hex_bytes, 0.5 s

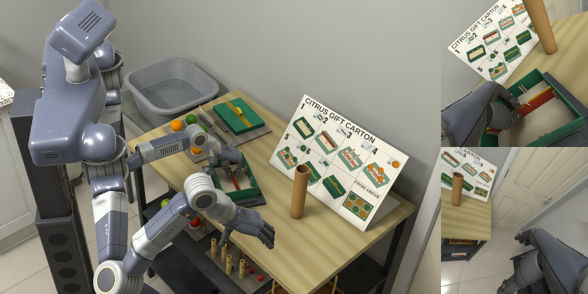R 68 1094 913, 0 100 0, 99 0 15, 96, tips 15 -12 123, 21 106 124, 4 106 125, -13 107 122, -28 104 102. L 53 1383 1464, 9 100 1, -96 9 -28, 0, tips 15 -40 124, 24 -53 126, 6 -53 125, -10 -43 56, -22 -42 51. Base. Camera 2335, 0 65 76, 100 0 0

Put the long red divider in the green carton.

8008008008008008000008008008008008008008008008008008008008008008007FE801837800800800FFF7D68F887082576884D806786844800800800800800800800800800
